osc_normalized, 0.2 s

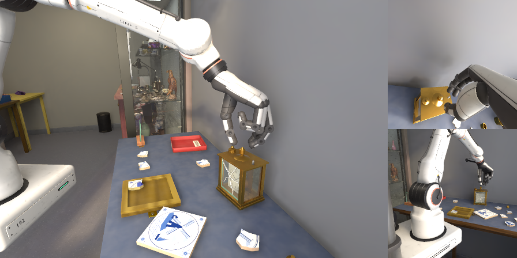R 745 100 201, 0 0 -100, 99 -13 0, 29, tips 21 41 177, 34 92 178, 9 92 178, -14 57 94, -31 56 85. Base. Camera 627 -439 398, -4 95 -30, 100 4 -1

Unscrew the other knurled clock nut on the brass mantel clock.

[-0.076, 0.215, -0.008, -0.002, 0.007, -0.054, 0.57, 0.000, 0.000, 0.000, 0.000, 0.000, 0.000, 0.000, 0.000, 0.000, 0.000, 0.000, 0.000, 0.000, 0.000, 0.000, 0.000, 0.000, 0.000]
